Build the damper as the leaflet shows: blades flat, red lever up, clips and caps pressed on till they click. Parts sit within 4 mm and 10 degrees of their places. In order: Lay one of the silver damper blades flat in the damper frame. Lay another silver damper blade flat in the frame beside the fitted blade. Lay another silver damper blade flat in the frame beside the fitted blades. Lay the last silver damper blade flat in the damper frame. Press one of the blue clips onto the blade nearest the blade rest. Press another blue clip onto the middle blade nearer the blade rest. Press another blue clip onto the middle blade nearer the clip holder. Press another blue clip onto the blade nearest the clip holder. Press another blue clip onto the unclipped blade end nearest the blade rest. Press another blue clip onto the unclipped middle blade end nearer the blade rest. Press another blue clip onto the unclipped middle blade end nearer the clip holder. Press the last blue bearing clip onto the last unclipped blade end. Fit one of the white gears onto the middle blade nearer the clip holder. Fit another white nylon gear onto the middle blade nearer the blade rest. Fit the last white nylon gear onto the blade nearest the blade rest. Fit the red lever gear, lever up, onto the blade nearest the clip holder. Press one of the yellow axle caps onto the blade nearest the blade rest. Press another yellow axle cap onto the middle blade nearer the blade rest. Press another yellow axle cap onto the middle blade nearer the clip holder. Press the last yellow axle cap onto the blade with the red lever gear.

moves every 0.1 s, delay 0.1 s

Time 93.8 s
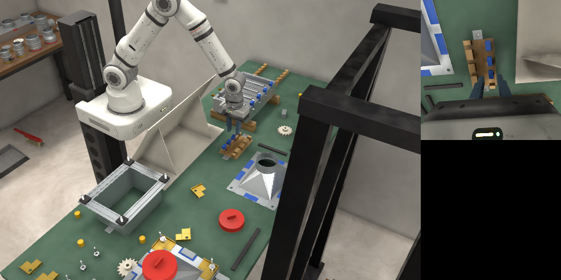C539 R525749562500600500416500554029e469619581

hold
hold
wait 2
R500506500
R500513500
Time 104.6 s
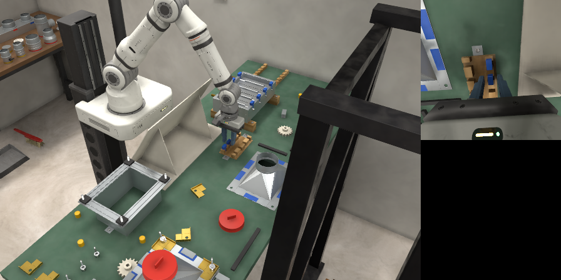C539 R520756555500600500415500553020e470621575

hold
hold
R500500500
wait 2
R500492500
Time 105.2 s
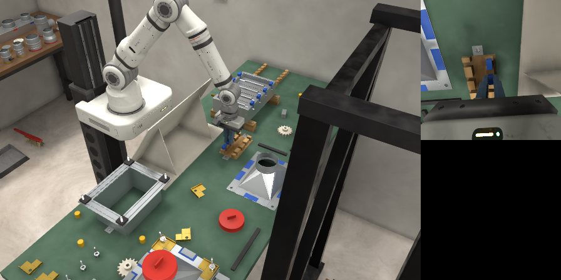C539 R520756555500600500415500553011e470621575

R500484500
R500479504500500501500
R501479510501500502500
R503475521502500504500
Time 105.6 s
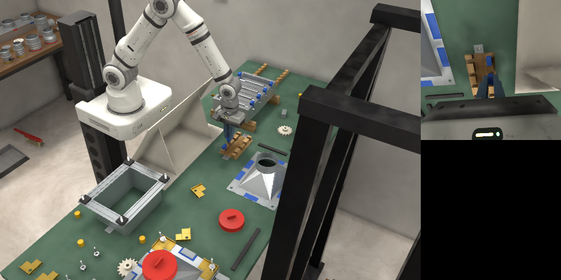C539 R521748557499600500415499553011e466617578

R505471532503500506500
R506468541504499507500
R507468544505499507500
R506469546505499507500
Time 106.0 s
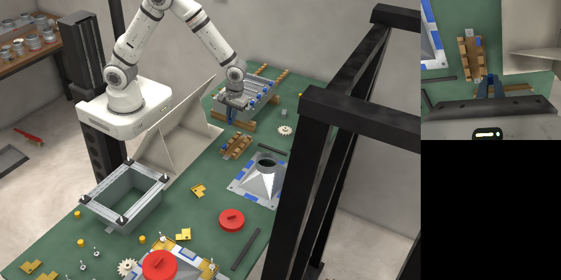C539 R522736571491599504415490552011e463614584

R506470547505500507500
R505472548504500506500
R503474549503500504500
R500478550501500501500
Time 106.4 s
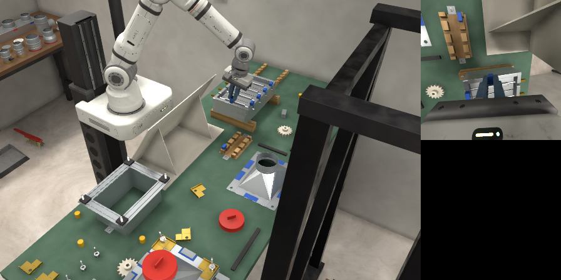C539 R524724591481598510417479551011e461612593

R498483551499500498500
R495490552497501493500
R492498550495501490500
R490507544494501489500
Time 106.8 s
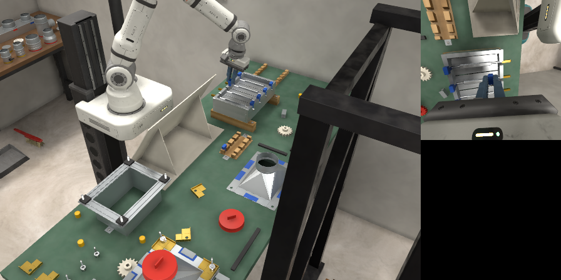C539 R522718615489599505416488552011e452607604

R492514535494501490500
R496518521497501494500
R498518509499500498500
R500514502
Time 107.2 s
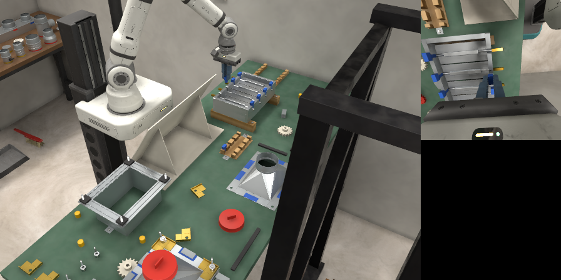C539 R519725626499600499416499554011e450607609

R500508500
R500503500
R500501500
hold
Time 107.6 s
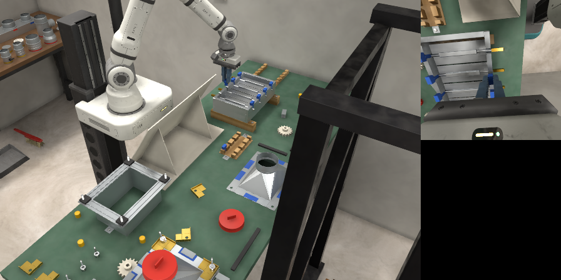C539 R519727626499600500415499553011e452607609

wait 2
R500504500500500499500
R500508500
R500511500
R501511500
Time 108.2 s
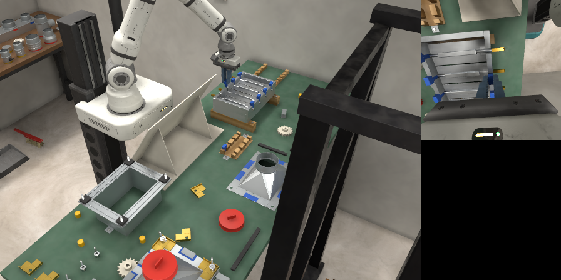C539 R519729626500600500415500553011e453608610

R500513500
R500514500
R500514500
R499516500
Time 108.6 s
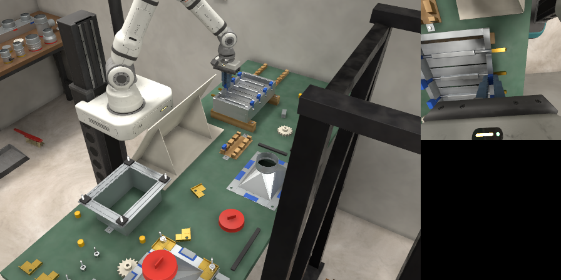C539 R520733626500600500415500553011e456609610

hold
R499517500
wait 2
R499512500
R499507500
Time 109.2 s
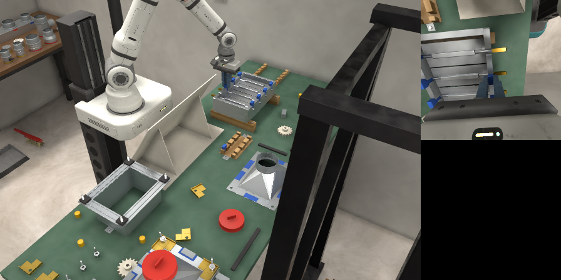C539 R520733626501600500415501553011e456609610

R499502500
R499498500
hold
hold
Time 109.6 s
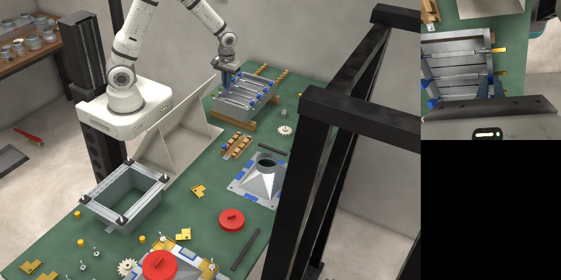C539 R520733626500600500415500553011e455609610

R499497500500500501515
hold
hold
R500498500
hold
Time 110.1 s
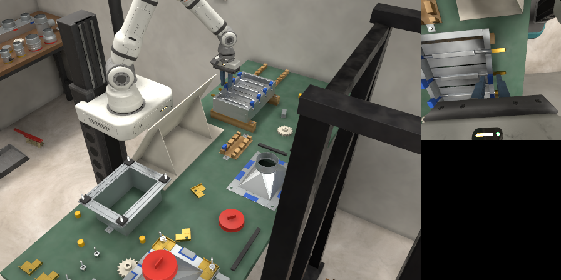C539 R519733626500600500415500553026e455609610

hold
R500499500
R500493500
R500486499
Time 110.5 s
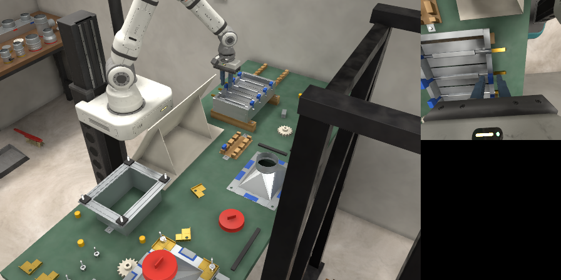C539 R520732626499600500415500553026e455609610

R501482496501500501503
R503482492502499502500
R509483480503498506500
R512485469505497509500
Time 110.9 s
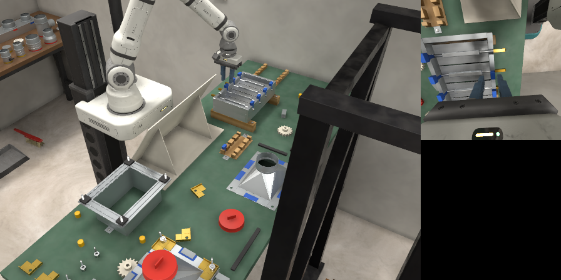C539 R521724622495600502415495552029e453607607

R513489461505496510500
R511493458505496508500
R505499454503498505500
R500505450501499502500
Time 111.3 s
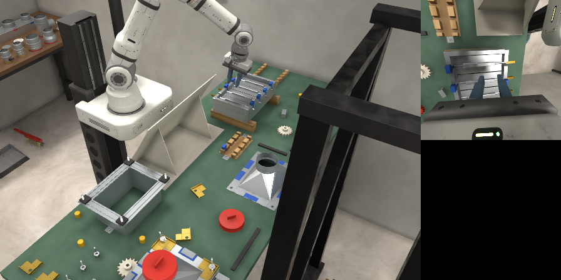C539 R526720607484598508414482547029e458610601

R495511448499500500500
R492514449498501498500
R490516451497501496500
R488518451497502495500
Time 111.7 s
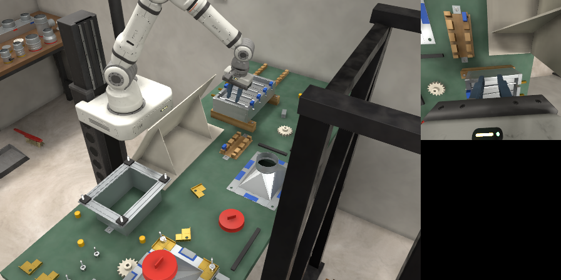C539 R524726582486599507414484548029e460611591

R488519452496502495500
R488520452496502495500
R487522454496502494500
R488524456496502494500
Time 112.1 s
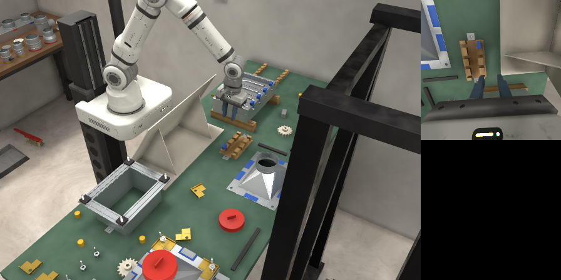C539 R520734564493600504414492551029e459612584

R489525462497502495500
R492525469498502496500
R495522481
R498517492
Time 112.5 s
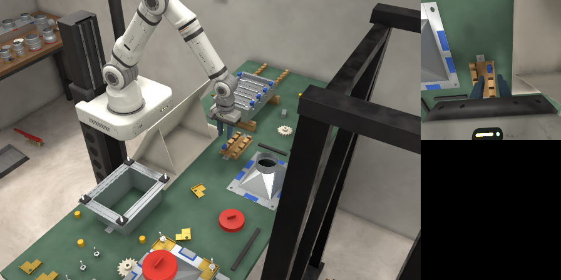C539 R516746548500600501416499554029e462616574

R500512498499500500500
R500508500
hold
hold
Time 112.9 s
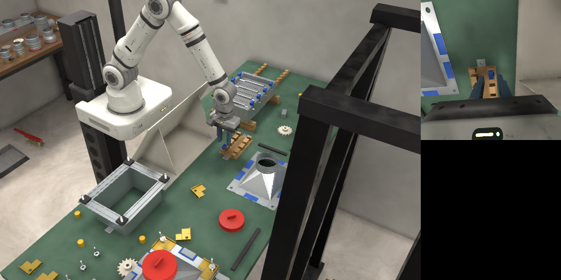C539 R516750547500600500416500554029e464618573

hold
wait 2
R500506500
R499512500
R499515500
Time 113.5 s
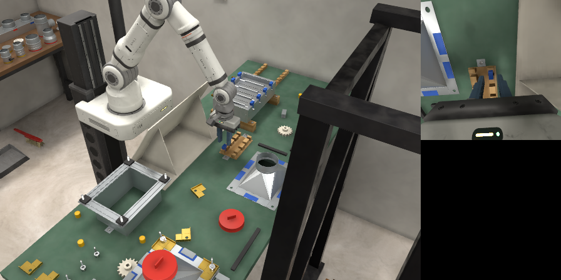C539 R516751547500600500416500554029e466619572

R500513500
R500507500
hold
hold
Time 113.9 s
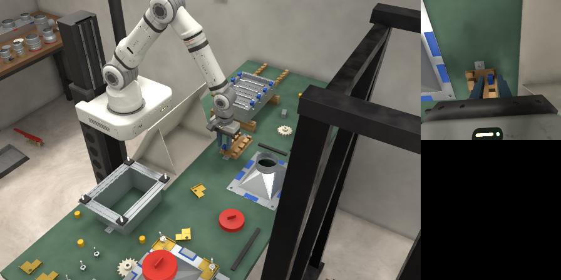C539 R515755547500600500416500554029e468621571

R500500500500500500471
hold
hold
hold
hold
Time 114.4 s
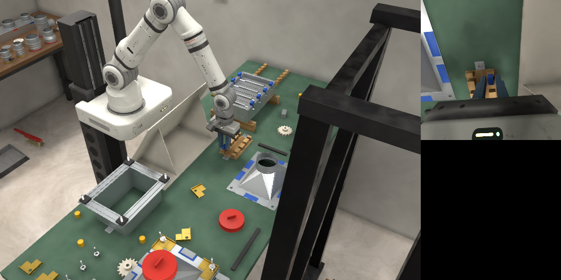C539 R516756547500600500416500554012e468621571

hold
hold
hold
R500492500
R500483501
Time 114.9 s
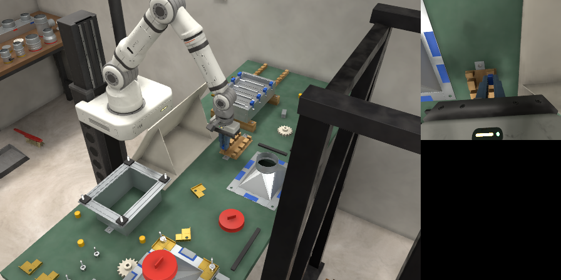C539 R516754547500600500416500554011e467620571

R500477504
R502473509500499501500
R505468519500499503500
R507463528500500505500
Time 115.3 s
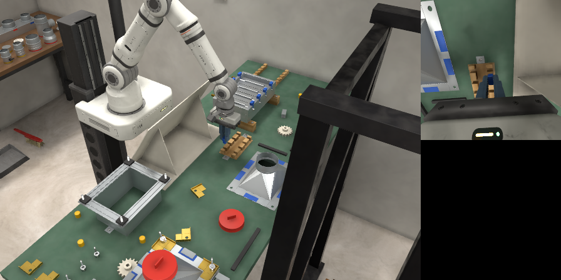C539 R517743552498600500415498553011e461615577

R508460534500499506500
R509460536501499507500
R509462538501499506500
R507464540501499506500
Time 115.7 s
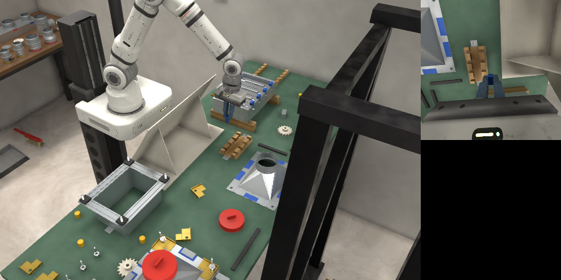C539 R519728565490599500415492552011e457611585

R504468544501500504500
R502473547501500502500
R497483550500500500500
R492492551500501497500
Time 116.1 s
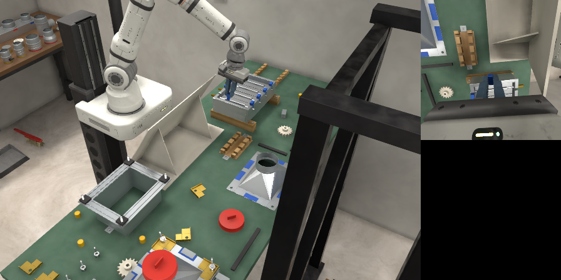C539 R520715587486599500415488552011e451606595

R487503551500501494500
R484512548501501492500
R485518542501501492500
R487521535500501493500
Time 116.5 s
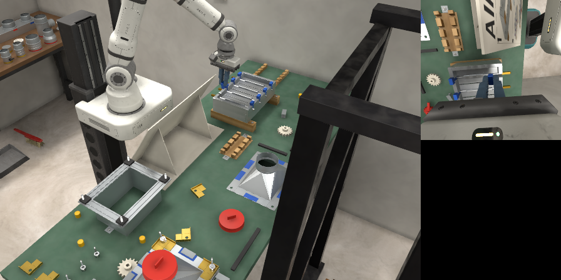C539 R514719607496600500415497553011e443603602

R492521522500501496500
R497518510
R500513502
R500508500
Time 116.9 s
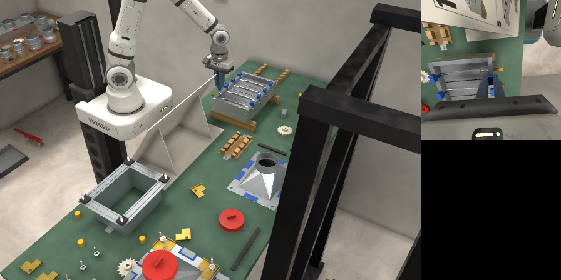C539 R511726613499600500416500554011e445604604

R499503500
hold
R500500500
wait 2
R500504500
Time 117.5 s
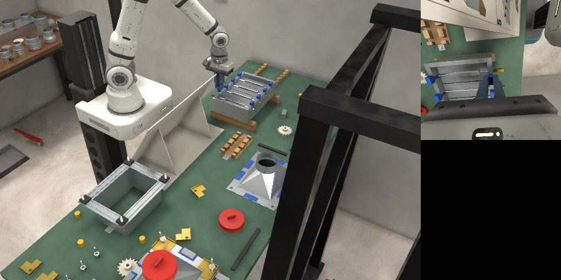C539 R511727613499600500416500554011e445604604

R500508500501500500500
R500510500
R500511499
R500512500
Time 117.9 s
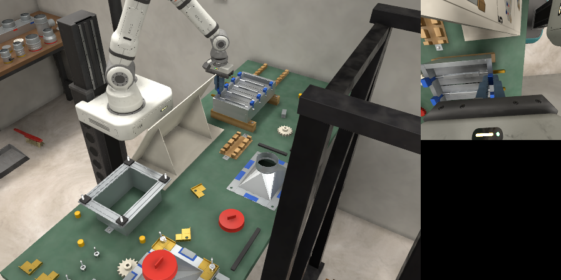C539 R511731613499600501416499554011e448605604

R500513500
R500513500
R499514500
R499515500
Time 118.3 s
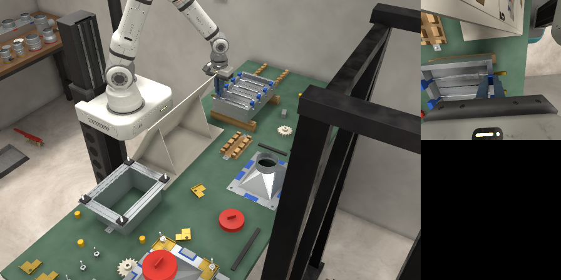C539 R511733613500600500416500554011e450606605

hold
hold
R499510500
R499506500
R499502500
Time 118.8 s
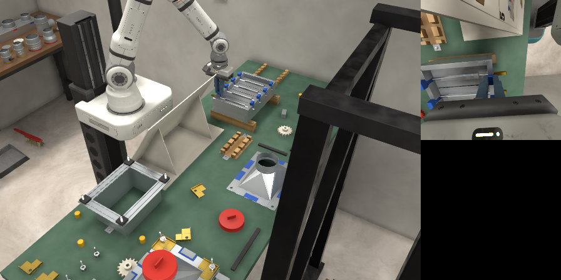C539 R511733613500600500416500554011e450606605

R499499500
R499498500
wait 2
R499498500500500500515
hold
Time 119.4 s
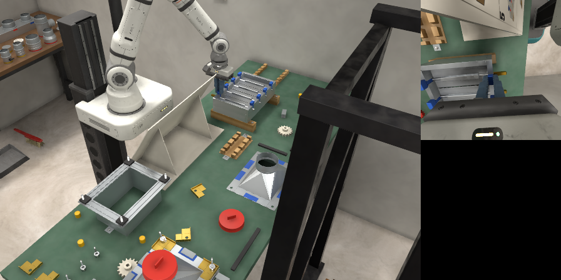C539 R511733613500600500416500554011e449606605

hold
hold
hold
hold
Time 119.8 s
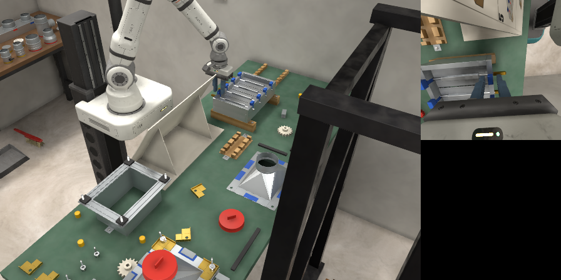C539 R511733613500600500416500554026e449606605

R500495500
R500487500
R500475499500500500514
R500462498
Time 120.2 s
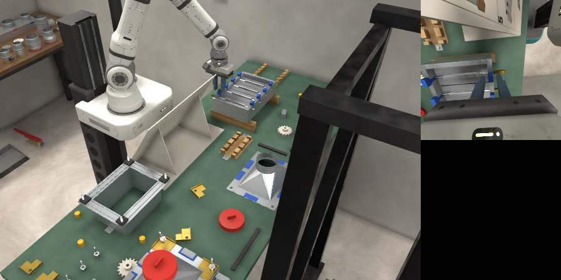C539 R511727613500600500416500554028e445604604

R499452494500501500500
R497448490500502500500
R496449483500504500500
R495453475500506500500
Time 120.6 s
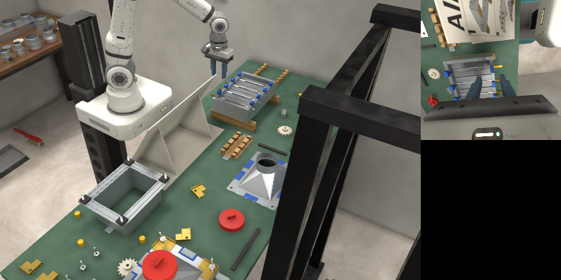C539 R510706609500600500417500556040e430600601

R493459466500508499500
R491466458500509499500
R489475453500510499500
R489485449500511499500
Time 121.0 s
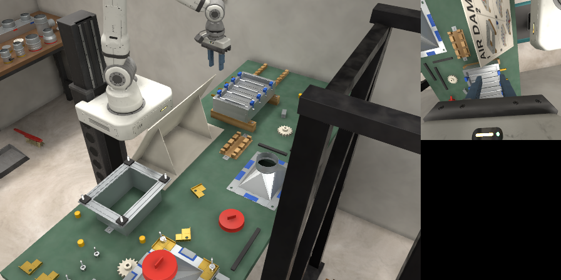C539 R507691592502600501426501567040e420599599

R488493447500511498500
R488499446500512498500
R488503446500512499500
R488507446500512499500
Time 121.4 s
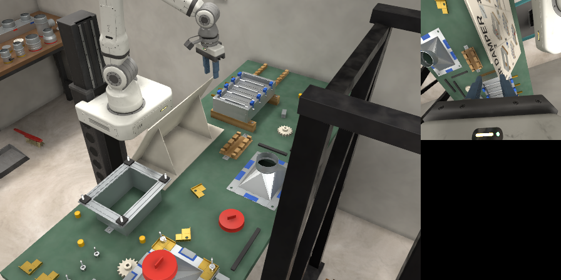C539 R503689572505600502437501577040e417598598

R488511446500512499500
R487514446500511499500
R488516447500511498500
R489517447500512498500
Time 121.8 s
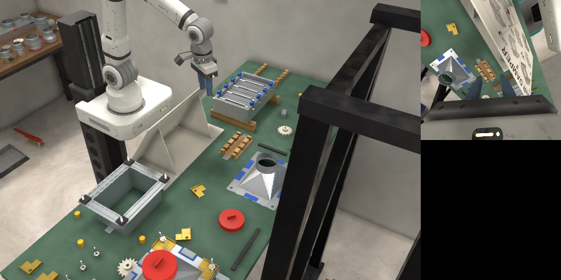C539 R498693549507600502451501587040e421599594

R488517447500512499500
R487518447500512499500
R486518448500512498500
R486517448500512498500
